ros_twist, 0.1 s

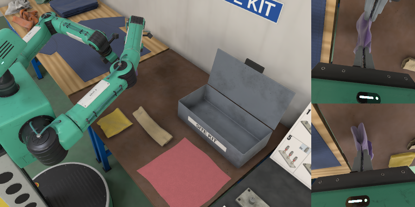R 663 111 154, -27 0 -96, 0 -100 0, 3. L 576 114 156, 40 0 -92, 0 -100 0, 4. Base. Camera 48 -903 1012, 42 56 -71, 78 -62 -2

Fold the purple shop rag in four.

right_twist: {linear: {x: 0.000, y: 0.000, z: 0.000}, angular: {x: 0.00, y: 0.00, z: 0.00}}
right_gripper: {position: 0.006}
left_twist: {linear: {x: 0.000, y: 0.000, z: 0.000}, angular: {x: 0.00, y: 0.00, z: 0.00}}
left_gripper: {position: 0.000}
cmd_vel: {linear: {x: 0.000, y: 0.000}, angular: {z: 0.00}}
